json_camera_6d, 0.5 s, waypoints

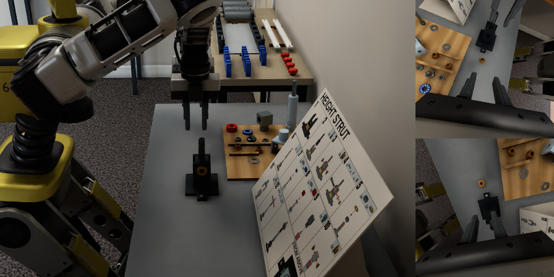R -28 -34 1191, 0 89 46, 100 -1 2, 28. L -39 -98 1340, 1 99 -17, -99 -1 -14, 37. Base. Camera 669, 0 -89 -46
{"right": {"position": [-0.028, -0.034, 1.191], "rotation": [-0.024, -0.459, 0.888, 1.000, -0.013, 0.020], "gripper": 0.028}, "left": {"position": [-0.039, -0.098, 1.340], "rotation": [0.135, -0.169, -0.976, -0.991, -0.009, -0.136], "gripper": 0.037}, "base": [0.000, 0.000, 0.000]}

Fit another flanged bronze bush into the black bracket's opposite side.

{"right": {"position": [-0.027, 0.006, 1.282], "rotation": [-0.024, -0.463, 0.886, 1.000, -0.014, 0.019], "gripper": 0.028}, "left": {"position": [-0.045, -0.165, 1.358], "rotation": [0.014, -0.457, -0.889, -1.000, 0.011, -0.022], "gripper": 0.037}, "base": [0.000, 0.000, 0.000]}
